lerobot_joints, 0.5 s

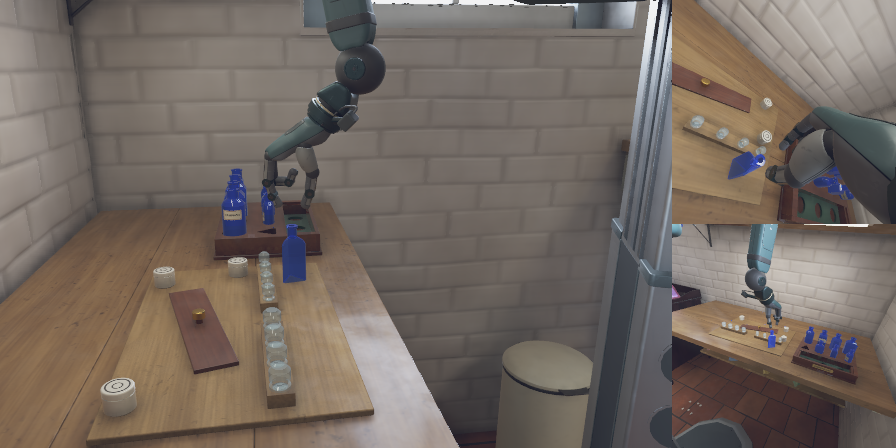R joints -1 70 122 -49 -9, 468 18 946, 1 -9 -100, 99 14 0, 18, tips 15 24 125, 15 69 126, 7 44 74. Torso joints 947. Camera 145 840 1159, 28 -92 -28, -96 -29 0
{"j1.pos": -1.1, "j2.pos": 70.3, "j3.pos": 121.6, "j4.pos": -49.1, "j5.pos": -8.8, "grip.pos": 18, "thumb_x.pos": 14.7, "thumb_y.pos": 23.8, "thumb_z.pos": 124.7, "index_x.pos": 15.1, "index_y.pos": 69.4, "index_z.pos": 125.5, "middle_x.pos": 6.6, "middle_y.pos": 43.6, "middle_z.pos": 74.2, "t1.pos": 946.9}

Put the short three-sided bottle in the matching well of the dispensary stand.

{"j1.pos": -2.3, "j2.pos": 72.0, "j3.pos": 121.0, "j4.pos": -50.4, "j5.pos": -9.8, "grip.pos": 18, "thumb_x.pos": 14.9, "thumb_y.pos": 23.9, "thumb_z.pos": 124.8, "index_x.pos": 14.5, "index_y.pos": 70.0, "index_z.pos": 125.9, "middle_x.pos": 6.6, "middle_y.pos": 43.7, "middle_z.pos": 74.3, "t1.pos": 947.0}
